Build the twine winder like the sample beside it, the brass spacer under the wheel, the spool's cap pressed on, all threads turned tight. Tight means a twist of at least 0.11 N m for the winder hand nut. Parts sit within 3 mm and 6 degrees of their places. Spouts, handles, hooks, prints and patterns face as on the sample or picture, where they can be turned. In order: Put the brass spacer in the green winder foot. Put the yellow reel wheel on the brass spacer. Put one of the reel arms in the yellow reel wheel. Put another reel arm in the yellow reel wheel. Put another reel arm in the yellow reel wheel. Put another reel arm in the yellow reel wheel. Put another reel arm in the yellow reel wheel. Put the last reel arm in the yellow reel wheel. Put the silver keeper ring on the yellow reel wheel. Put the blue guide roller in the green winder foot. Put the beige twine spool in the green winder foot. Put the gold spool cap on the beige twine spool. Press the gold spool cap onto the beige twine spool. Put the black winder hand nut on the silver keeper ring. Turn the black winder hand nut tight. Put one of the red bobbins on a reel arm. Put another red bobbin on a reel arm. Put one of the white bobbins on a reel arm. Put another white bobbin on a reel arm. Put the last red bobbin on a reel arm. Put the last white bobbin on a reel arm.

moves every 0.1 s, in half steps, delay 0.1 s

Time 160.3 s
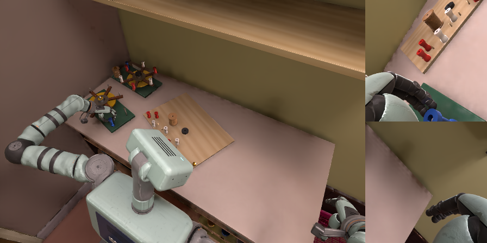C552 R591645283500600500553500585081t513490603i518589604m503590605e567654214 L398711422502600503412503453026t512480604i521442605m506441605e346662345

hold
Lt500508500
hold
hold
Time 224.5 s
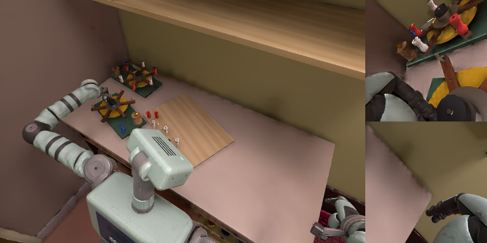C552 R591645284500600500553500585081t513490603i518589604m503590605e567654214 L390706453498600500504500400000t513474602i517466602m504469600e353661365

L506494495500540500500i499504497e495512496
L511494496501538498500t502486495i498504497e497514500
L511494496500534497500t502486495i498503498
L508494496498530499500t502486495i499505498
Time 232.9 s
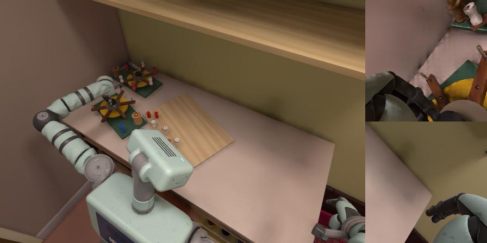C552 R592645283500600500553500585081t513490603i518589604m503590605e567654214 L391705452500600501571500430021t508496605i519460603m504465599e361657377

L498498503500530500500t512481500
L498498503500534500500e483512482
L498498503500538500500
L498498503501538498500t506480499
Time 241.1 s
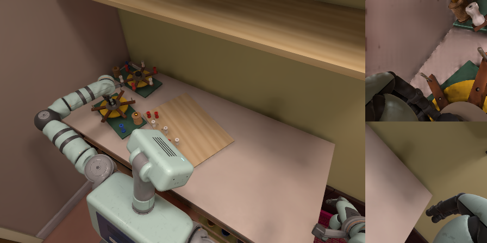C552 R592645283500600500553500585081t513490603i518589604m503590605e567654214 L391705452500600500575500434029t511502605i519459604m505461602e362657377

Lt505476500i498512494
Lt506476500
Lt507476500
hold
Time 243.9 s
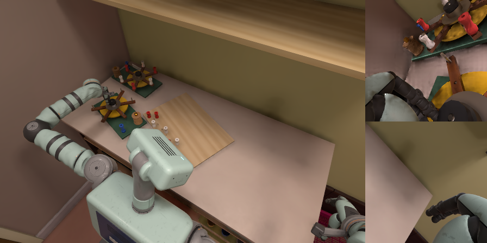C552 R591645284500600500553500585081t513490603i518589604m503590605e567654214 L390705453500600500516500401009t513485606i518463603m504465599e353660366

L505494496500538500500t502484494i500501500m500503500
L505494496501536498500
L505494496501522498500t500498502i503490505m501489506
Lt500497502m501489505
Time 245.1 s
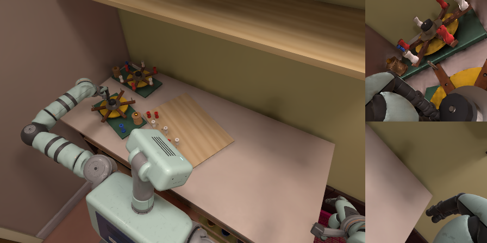C552 R591645283500600500553500585081t513490603i518589604m503590605e567654214 L390705453501600501487501401000t512466605i520459605m505458605e352662364

L501498496t503478489i497510495m499510494
Lt503478489i496511495m499510494
Lt502487493i498504498m500503497
Lt500509500i501488502m500486502
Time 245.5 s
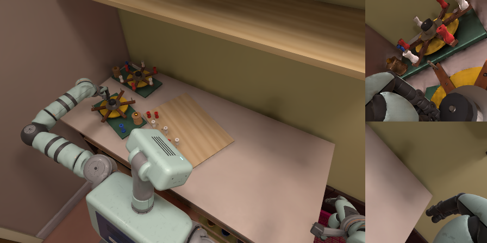C552 R591645284500600500553500585081t513490603i518589604m503590605e567654214 L390705453501600501487501401000t513461603i521460605m505460604e352662364

Lt499528501i501475502m501473502
Lt500531502i501472501m500473502
Lt500524501i500481499m500480500
Lt500511500i499489499
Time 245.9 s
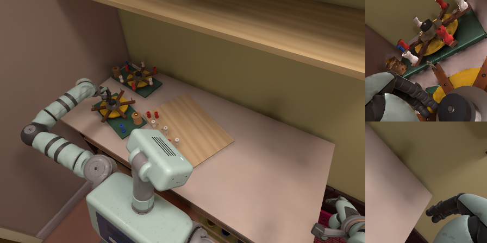C552 R591645283500600500553500585081t513490603i518589604m503590605e567654214 L390705453501600501487501401030t513481604i522440607m506438606e352662364

Lm500497499
Li499498499
hold
hold
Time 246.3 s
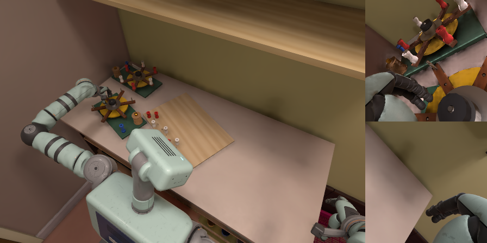C552 R591645283500600500553500585081t513490603i518589604m503590605e567654214 L390705453501600500487501401050t513492604i521430605m505429605e352662364

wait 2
L498496499500492500500
L498496499500482500500
L500498497500472500500
L501498498500460500500
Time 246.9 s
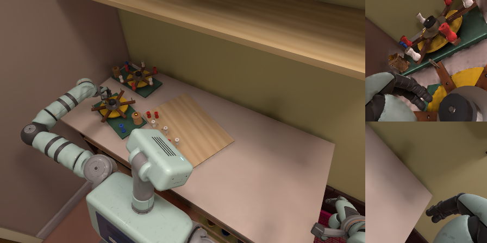C552 R591645283500600500553500585081t513490603i518589604m503590605e567654214 L390705453500600500491500400050t513492604i520430605m505429605e352661364

L500498497500448500500
L500498497500442500500
L501498498500440500500
L501500498500438500500
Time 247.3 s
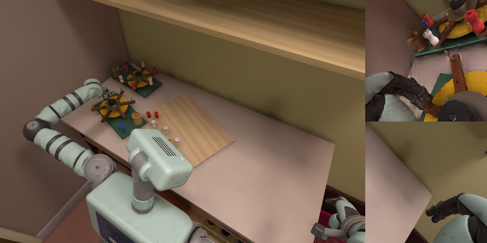C552 R591645283500600500553500585081t513490603i518589604m503590605e567654214 L390705453501600500531500405050t513492604i520430605m505429605e355659368

L500500497500444500500
L500498500499452502500t503498500
L502498501499464502500
L502500501500476500500t506495501
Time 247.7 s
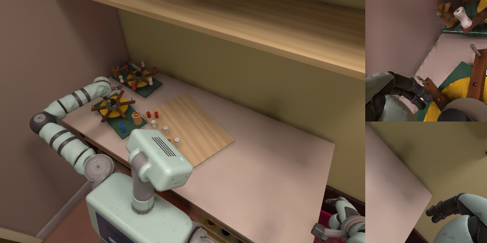C552 R591645283500600500553500585081t513490603i518589604m503590605e567654214 L390705452500600500567500426053t508495604i520430605m505429605e360657375

L499498502500486500500t508493501
L499498502t510492501
Lt511490501
Lt512489501
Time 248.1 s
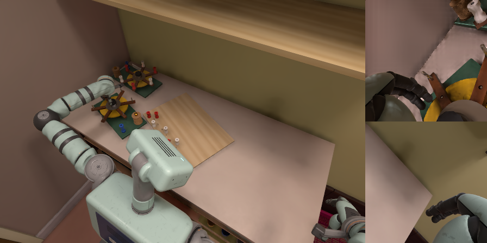C552 R591645283500600500553500585081t513490603i518589604m503590605e567654214 L390705452499600500575500434055t507497604i520430605m505429605e361657377

Lt512488500
Lt512487500
Lt508495501i500504500m500503500
Lt505498500i500506500m500505500
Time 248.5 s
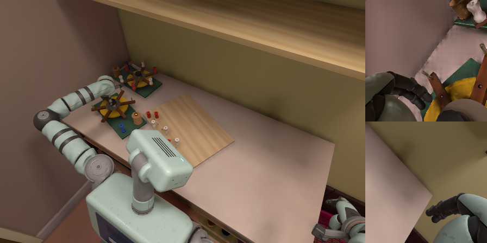C552 R592645283500600500553500585081t513490603i518589604m503590605e567654214 L390705452499600500575500433055t509497604i520430605m505429605e361657377

Lt504499500m500505500
Li500505500m500505500
Li500505500m500505500
Lt505498501m500505500
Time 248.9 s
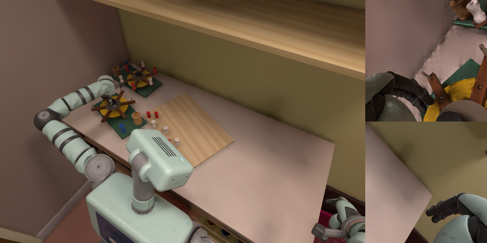C552 R592645283500600500553500585081t513490603i518589604m503590605e567654214 L390705452499600500575500434051t508499604i520435605m505435605e361657377

Li500504500m500505500
L498500503501500498500i500504500m500505500
Lt505498501i500504501m500505500
Lt505498501i500504500m500505500
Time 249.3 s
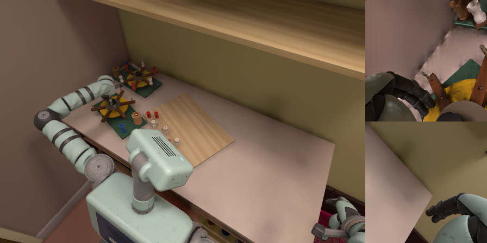C552 R591645283500600500553500585081t513490603i518589604m503590605e567654214 L390705452500600500575500434047t508501604i520441605m505441605e361657377

Li500505500m500505500
Lt504498501i500506500m500505500
Lm500505500
Lt504498501i500505500m500505500
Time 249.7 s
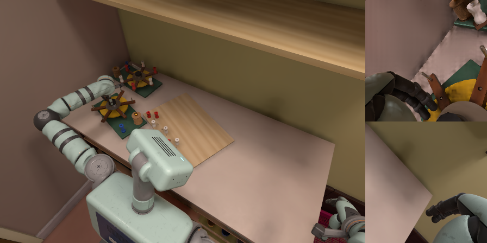C552 R591645283500600500553500585081t513490603i518589604m503590605e567654214 L390705452500600500575500434044t509503604i520446605m505447605e361657377

Lt503498501i500506500m500505500
Lt503498501i500506500m500505500
Lt503499501i499506500m500505500
Li499506500m500505500
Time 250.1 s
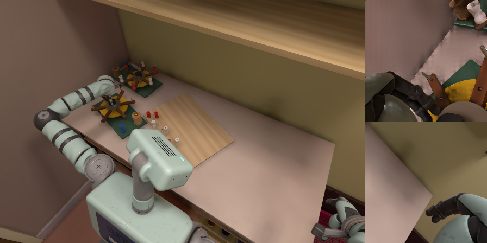C552 R591645283500600500553500585081t513490603i518589604m503590605e567654214 L390705452500600500575500434039t510504604i521452606m505452605e361657377

Lt503492501i499503498m500502498
Lt503482501i498506496m499505496
Lt503472500i498508495m499507494
Lt503472500m499507496
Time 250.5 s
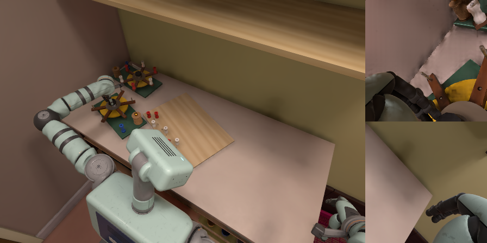C552 R591645283500600500553500585081t513490603i518589604m503590605e567654214 L390706452500600500575500434031t510502604i519459604m505458603e361657377

L496498502t505474499i498507497m500505497
Lm500503499
Lt508478499i497509496m500501500
Li498510495
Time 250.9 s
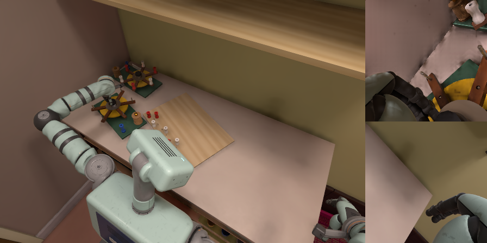C552 R592645283499600500553500585081t513490603i518589604m503590605e567654214 L391705452500600500575500433021t506496605i518459604m505465599e361657377

Lt509478499
hold
hold
Lt508471495i501509497m499505500
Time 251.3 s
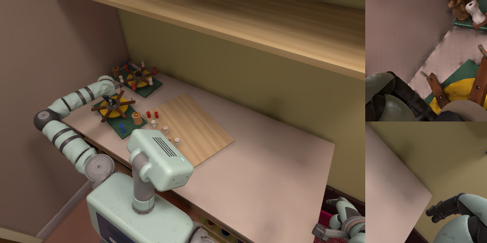C552 R592645283500600500553500585081t513490603i518589604m503590605e567654214 L390705452500600500575500433018t506494605i515462602m504466599e361657377

Lt509471494i500510497m499507500
Lt509473494m499507499
Lt509482495i498508496
Lt509485495m499506496
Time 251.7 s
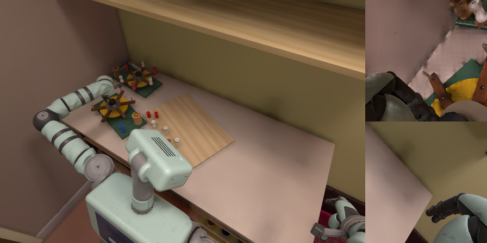C552 R591645283500600500553500585081t513490603i518589604m503590605e567654214 L389706452500600500575500434000t505475602i517467602m504468602e361657377

L506496499500502500500
L507498498500510500500t508484495i498505497
L507498498500520500500
L507496498501528498500
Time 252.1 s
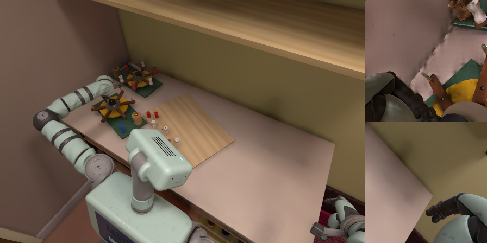C552 R591645284500600500553500585081t513490603i518589604m503590605e567654214 L389706453500600500572500431000t507473602i518467602m505466603e361657376

L505496496501532498500
L504498498500536500500t507486495
L504498498500540500500e484510481
L505496496500540500500
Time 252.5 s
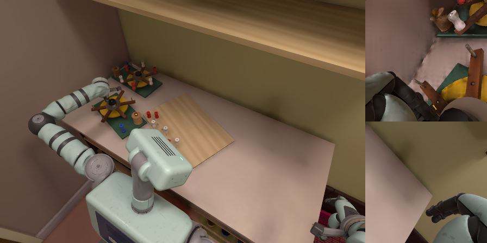C552 R591645284500600500553500585081t513490603i518589604m503590605e567654214 L389706453500600500554500416000t509473602i518466602m505466603e358657372

L504496495501536498500
L504496495501530498500
L505496496500524500500
hold
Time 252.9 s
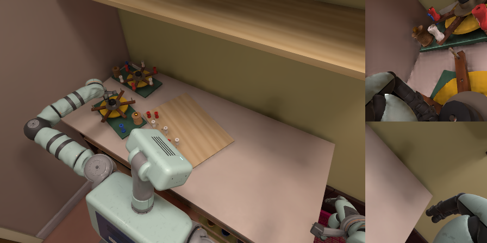C552 R591645283500600500553500585081t513490603i518589604m503590605e567654214 L389706453500600500530500405000t511472602i518466602m505466603e355659368

Li499504498m499503496
hold
hold
L500482497t504488496
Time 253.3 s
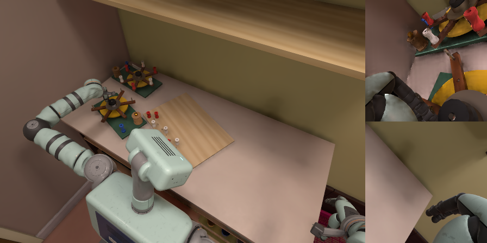C552 R591645283500600500553500585081t513490603i518589604m503590605e567654214 L390706453499600500525500403000t511472602i516466602m505465602e354659367

L497468498t503496499i502498500m500495500
L498468496500496500500t502511503i503483504m501478504
L501472496500490500500t502519503i502465504m501470504
L505484496500486500500t501519502i503468502
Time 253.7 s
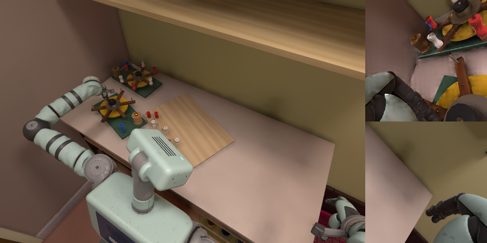C552 R591645283500600500553500585081t513490603i518589604m503590605e567654214 L390701452500600500526500403000t511473602i517462603m506459603e354659367

L505494496500484500500i502481499m499482500
L505498496500484500500i502492499
L506496495500484500500
L506496495500484500500i500498500
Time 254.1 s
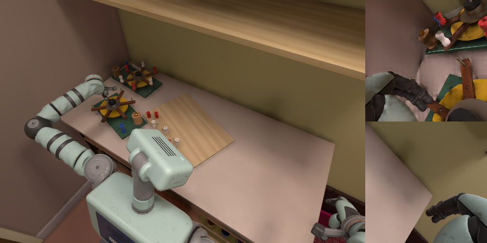C552 R591645283500600500553500585081t513490603i518589604m503590605e567654214 L391699452500600500537500407047t512491604i520431606m505431605e356658369

L507498498500484500500
L507498498500484500500
L506498495500484500500
L506498495501484498500
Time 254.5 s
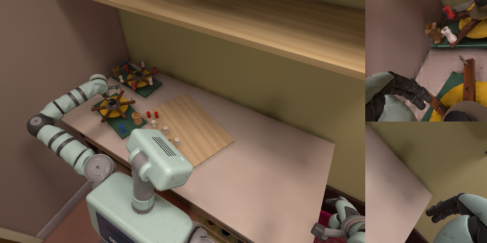C552 R591645283500600500553500585081t513490603i518589604m503590605e567654214 L392699452500600500549500413050t512492604i520429606m505429605e357657371

L505496496501484498500
L505496496500484500500
L505498496500484500500
L505498496500484500500
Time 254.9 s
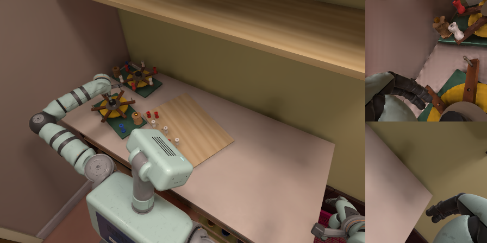C552 R591645283500600500553500585081t513490603i518589604m503590605e567654214 L394699451500600500559500420050t512492604i520429606m505429605e359656374

L506498495500484500500
L506498495500484500500
L505496496500484500500
L505496496500486500500
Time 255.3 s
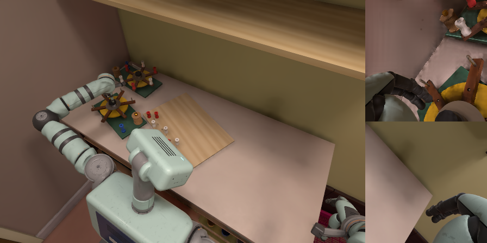C552 R591645283500600500553500585081t513490603i518589604m503590605e567654214 L396699450501600500569500428050t512492604i520429606m505429605e361656377

L505498496500490500500
L501498498500494500500
hold
hold
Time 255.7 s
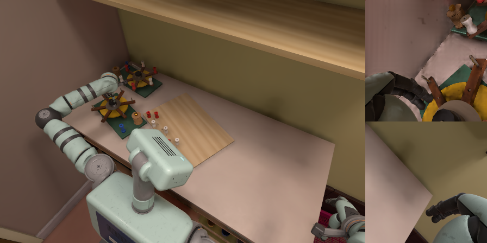C552 R591645283500600500553500585081t513490603i518589604m503590605e567654214 L397699450501600500575500434050t512492604i520429606m505429605e363656379

L497510498499500502500
L496524499
L498524499
L498518499
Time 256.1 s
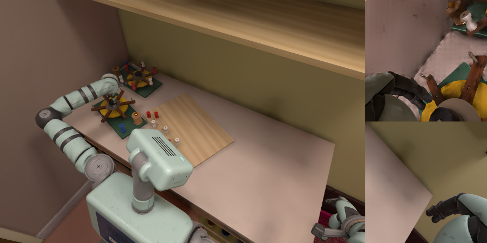C552 R591645283500600500553500585081t513490603i518589604m503590605e567654214 L396701450500600500575500434050t512492604i520429606m505429605e363656379

L498510499
hold
hold
hold
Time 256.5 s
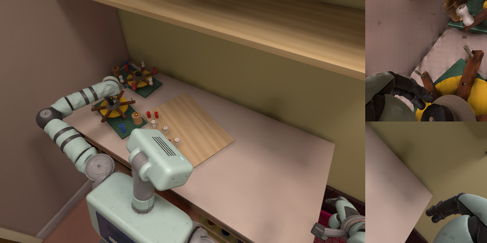C552 R591645283500600500553500585081t513490603i518589604m503590605e567654214 L396705450500600500575500434050t512492604i520429606m505429605e363656379

Lt500494500i500504500m500505500
hold
Li500504500m500505500
Lt500496500i500505500m500505500
Lt500496500i500505500m500505500
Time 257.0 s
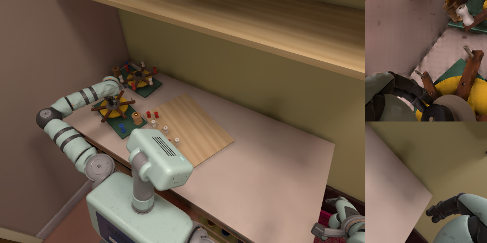C552 R591645283500600500553500585081t513490603i518589604m503590605e567654214 L396705450500600500575500434040t512486604i520433606m505434605e363656379

Li500506500m500505500
Lt500501500i500506500m500505500
Li500506500m500505500
Lt501496499i500503499m500502499
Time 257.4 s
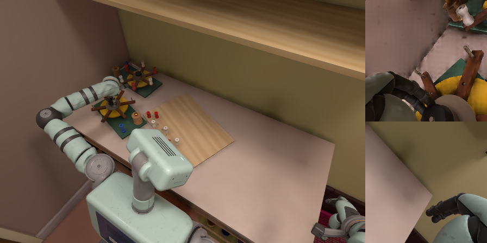C552 R591645283500600500553500585081t513490603i518589604m503590605e567654214 L396705450500600500575500434034t512485604i520439606m505439606e363656379

Lt501485498i499507498m500506498
Lt502476494i499511497m500510496
Lt502475493i499512497m500511496
Lt503474492i498514496m500513495
Lt503475493
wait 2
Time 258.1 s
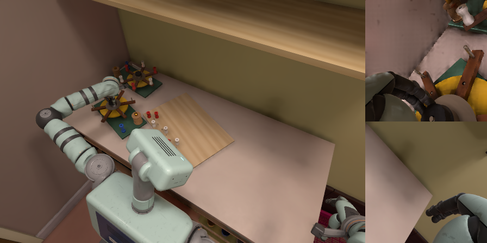C552 R591645283500600500553500585081t513490603i518589604m503590605e567654214 L396705450500600500575500434029t512483604i520441605m506441605e363656379

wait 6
L496496499
L489496504
L482496507
L476496509t504472492m499510497
L470496513i499510497m499507497
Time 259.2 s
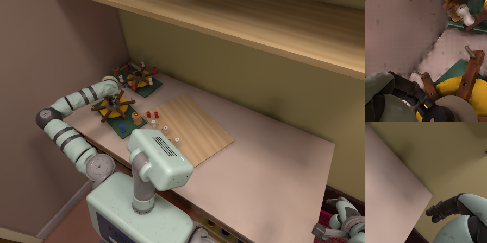C552 R592646283499600500553500585081t513490603i518589604m503590605e567654214 L395705451500600500575500433029t512486605i520444605m506444604e363656379

L468498513i499508498m499505498
L470498513
L472496511
L472498511
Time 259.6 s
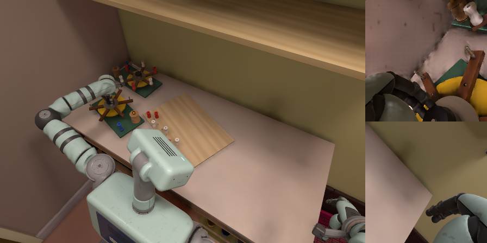C552 R592645283500600500553500585081t513490603i518589604m503590605e567654214 L391705453500600499575499433029t513486605i520444605m504445604e362656378

L472498511
L472498511
L470498510t501470491
L472498511
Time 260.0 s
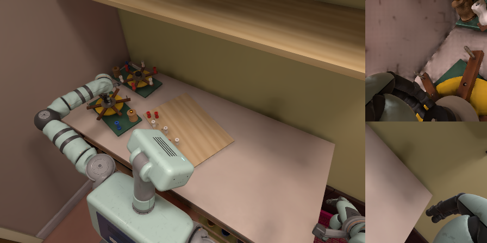C552 R592646283499600500553500585081t513490603i518589604m503590605e567654214 L387705455500600500575499433029t513486605i520444605m504445604e361656377

L476498509
L480498507
hold
hold
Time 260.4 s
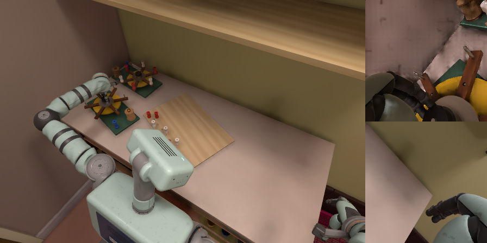C552 R592645283499600500553500585081t513490603i518589604m503590605e567654214 L384705457500600500575499434029t513485605i520443605m504444604e361656377

hold
L497498498
L501498496
L500498497500506500500t501472491i499512496m501508497
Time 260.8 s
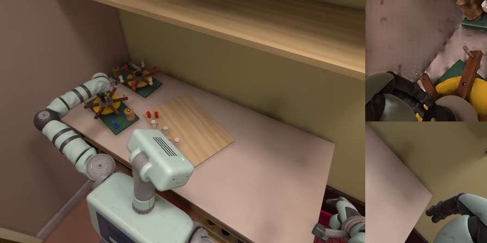C552 R592645283499600500553500585081t513490603i518589604m503590605e567654214 L383705457500600500575500434029t513485605i520443605m504444604e361656377

L498496499500516500500
L498496499500524500500
L498498499500528500500
L498496499500532500500e486508485
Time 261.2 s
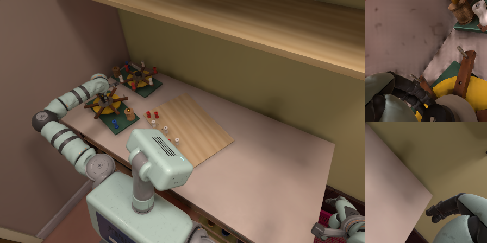C552 R591645283500600500553500585081t513490603i518589604m503590605e567654214 L384705457500600500567500426029t511483604i521442605m506442605e360656375

L498496499500534500500
L498498499500536500500
L498496499500536500500
L498496499501536498500
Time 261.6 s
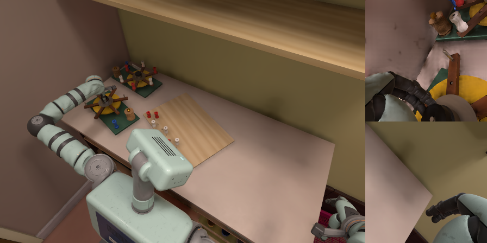C552 R591645283500600500553500585081t513490603i518589604m503590605e567654214 L384705457499600500546500411029t511483604i521442605m506442605e357658371

L498496499501534498500
L498496499500532500500
L500496500500530500500t504474492m499511496
L500496500500526500500
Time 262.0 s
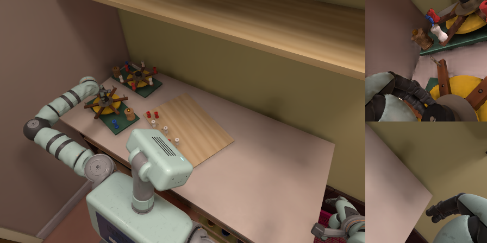C552 R591645283500600500553500585081t513490603i518589604m503590605e567654214 L384705457499600500524500403029t511483604i521442605m506442605e354658367

L500496500498520499500
L501496498500510497500
hold
hold
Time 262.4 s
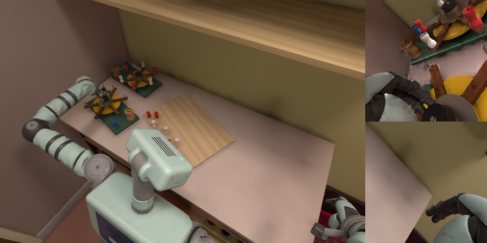C552 R591645283500600500553500585081t513490603i518589604m503590605e567654214 L384705457500600500507500400029t513483604i521441605m505442605e354659366

L501496498500510500500
L501496498500518500500
L501496498500524500500
L501496498500528500500
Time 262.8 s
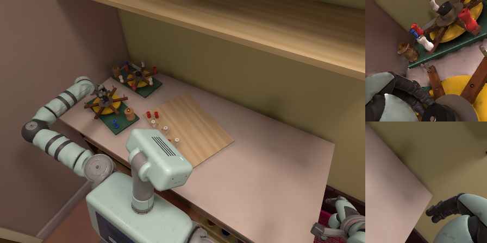C552 R591645283500600500553500585081t513490603i518589604m503590605e567654214 L384705457500600500500500400029t514483604i521441605m505442605e354659366

L501496498500530500500e499508502
L501496498500534500500t500474491m501509497
L502496497500538500500
L504496498500538500500t496474491i498514496
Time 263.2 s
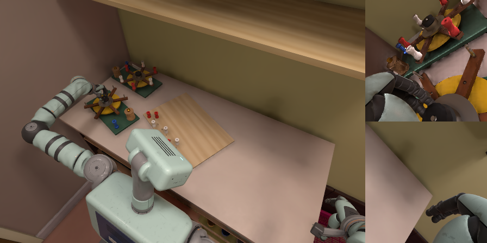C552 R591645283500600500553500585081t513490603i518589604m503590605e567654214 L384705457500600500477499403028t517483604i520441605m504443605e353660365

L505496496500538500500
L506496495500538500500t491475492i499515496
L508496496500536500500t489475492i499516496
L509496494500532500500
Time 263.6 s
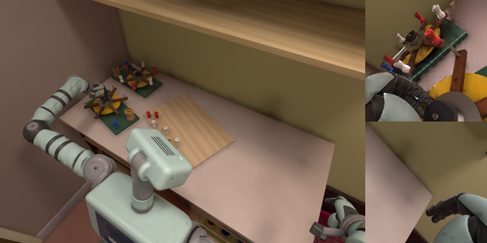C552 R591645284500600500553500585081t513490603i518589604m503590605e567654214 L383705457500600500452500412027t522482604i519440605m504444604e354661367

L508496493498528499500t486475492m501506498
L508496493498524499500
L508496493500516500500
Lt484475491i501518495m502505498
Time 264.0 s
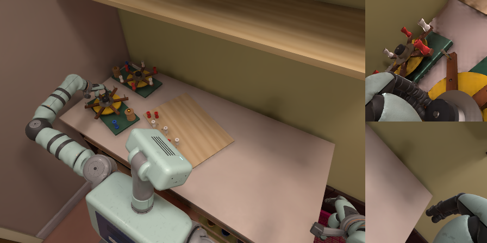C552 R591645284500600500553500585081t513490603i518589604m503590605e567654214 L383705457500600500436500423027t523481604i518439606m504445605e355661369

L505496494
Li501517496
Lt490480495i500512498m501504499
Lt495494499i500504499m500501499
Lt500501500i499500500m499500500
